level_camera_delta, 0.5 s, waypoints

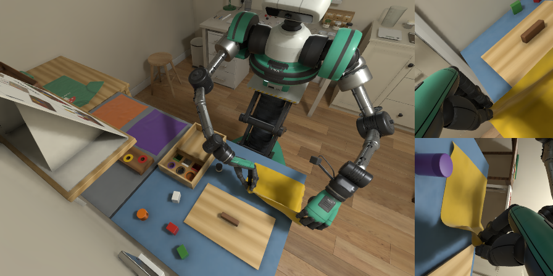R 139 684 318, 19 66 -72, 97 1 26, 0, tips 14 43 125, 22 52 126, 4 52 126, -13 47 122, -28 48 110. L 304 680 204, -15 99 0, 70 10 71, 0, tips 14 -41 125, 21 -51 126, 4 -49 126, -13 -47 121, -28 -49 109. Base. Camera 1534, -2 77 64, 100 3 0

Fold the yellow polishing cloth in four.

R535522560489468533500t502510497i498492498m500497499l500500500 L545522581462490523500t502490496i500506497m500504498 B500500499
